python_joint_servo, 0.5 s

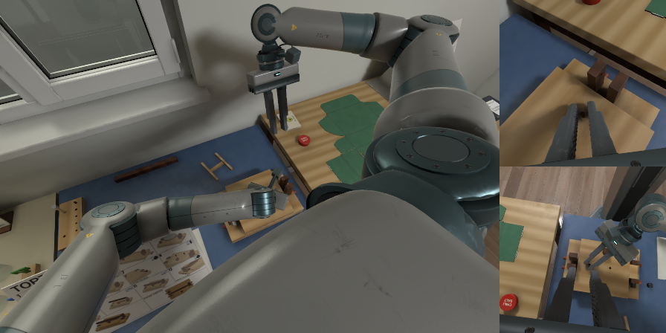R joints 70 70 -70 117 -74 106 64, 396 -390 350, -41 10 -91, 25 97 0, 23. L joints 53 -16 -113 91 21 -63 67, 339 -342 81, 28 -50 -82, -87 -50 0, 16. Torso joints 846. Base. Head -39 57. Camera 109 -48 817, 42 -34 -84, -63 -78 0
right.servo_j([1.214, 1.217, -1.227, 2.040, -1.292, 1.844, 1.113])
right.gripper.move(0.023)
left.servo_j([0.929, -0.272, -1.979, 1.582, 0.374, -1.104, 1.170])
left.gripper.move(0.016)
torso.move(0.846)
base.move(0.000, 0.000, 0.000)
head.move(-0.680, 0.996)

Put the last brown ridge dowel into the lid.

left.servo_j([0.977, -0.234, -1.927, 1.688, 0.417, -1.176, 1.175])
head.move(-0.678, 0.996)
